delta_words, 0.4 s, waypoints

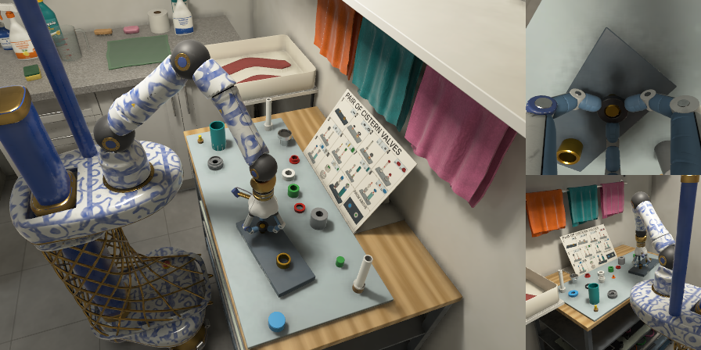R 3 923 719, 0 100 -1, 83 1 56, 32, tips 0 -25 132, 21 12 132, -21 11 132. Base. Camera 1815, 0 70 72, 100 0 0

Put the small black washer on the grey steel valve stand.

R down 18 close 14t500503499i496498498m504498498 B500500500
